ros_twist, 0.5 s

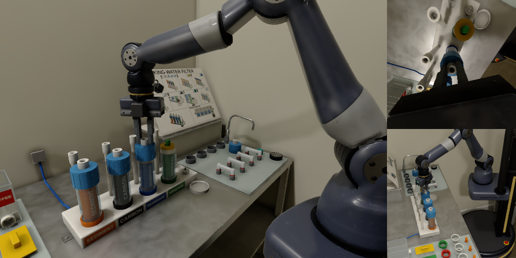R 479 327 202, 1 -1 -100, -59 -80 0, 23. Base. Camera -82 498 418, 82 -49 -31, -51 -86 1

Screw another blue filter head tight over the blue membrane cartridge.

twist: {linear: {x: 0.000, y: 0.000, z: -0.001}, angular: {x: 0.02, y: 0.00, z: -2.11}}
gripper: {position: 0.000}
cmd_vel: {linear: {x: 0.000, y: 0.000}, angular: {z: 0.000}}
